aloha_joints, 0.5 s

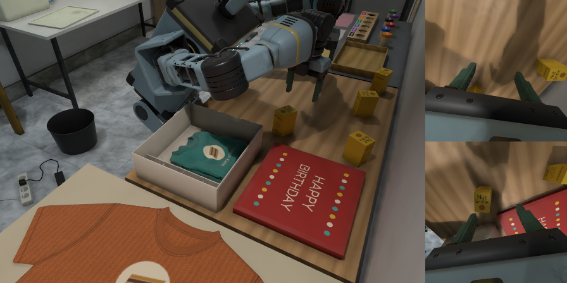R joints 146 33 -88 102 -70 99 -9, 492 -134 174, 0 -1 -100, 98 -18 0, 78. L joints 143 28 -83 103 109 -101 -1, 470 91 175, 0 0 -100, 98 19 0, 78. Torso joints 264. Base. Camera 677 -1010 683, -38 67 -64, 87 50 0
[2.501, 0.481, -1.452, 1.795, 1.903, -1.756, -0.021, 0.71, 2.554, 0.574, -1.542, 1.772, -1.228, 1.731, -0.161, 0.71, 0.264, 0.000, 0.000, 0.000]

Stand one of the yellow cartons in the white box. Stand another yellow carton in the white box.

[2.486, 0.579, -1.476, 1.685, 1.852, -1.788, 0.013, 0.71, 2.532, 0.553, -1.560, 1.617, -1.271, 1.749, -0.217, 0.71, 0.264, 0.000, 0.000, 0.000]
